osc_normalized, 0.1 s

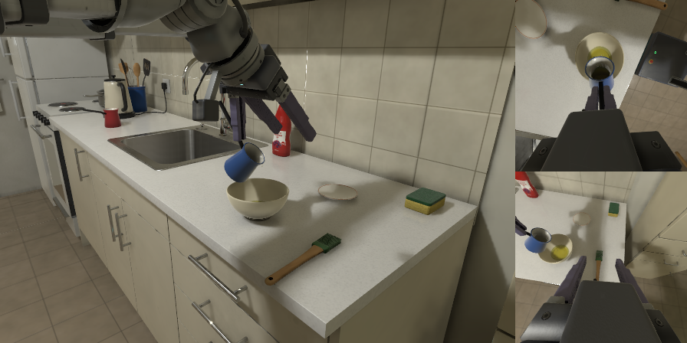R 654 -47 267, 72 6 -70, 8 -100 0, 56. L 748 208 195, 1 -6 -100, -93 -37 1, 9. Camera 289 -399 381, 61 72 -34, 76 -65 0

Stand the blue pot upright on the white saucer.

[0.000, 0.000, 0.000, 0.000, 0.000, 0.000, -0.40, 0.028, -0.024, 0.029, -0.124, -0.056, -0.004, 1.00]
